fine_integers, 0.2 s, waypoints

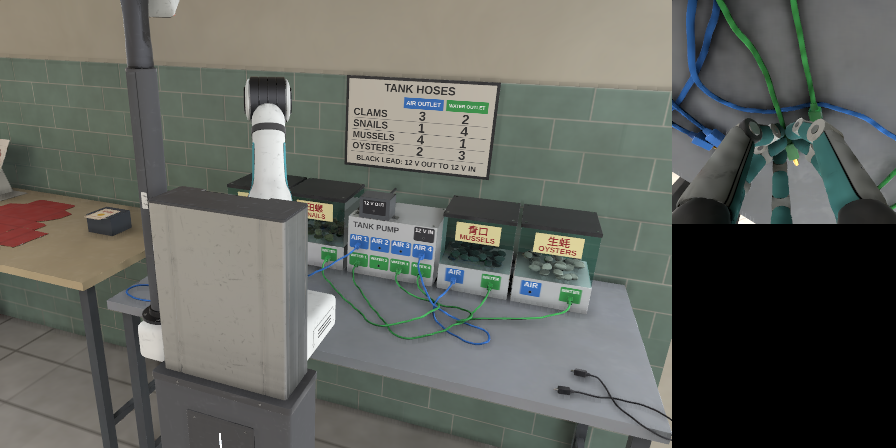R 437 199 34, 0 0 -100, 2 -100 0, 13, tips 0 -12 146, 13 -2 146, 13 12 146, -12 7 145, -4 -2 141. Base. Camera -838 -469 751, 88 32 -34, 35 -94 2
43681,19876,3381,31382,264,-7,1286,0,-1195,14585,1321,-200,14575,1258,1195,14617,-1202,717,14545,-370,-196,14084,0,0,0

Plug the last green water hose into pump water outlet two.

44584,18360,6788,31266,2588,-19,0,0,205,13685,-679,200,13275,-342,-405,13318,398,-583,13245,630,204,13384,25,-2,-6
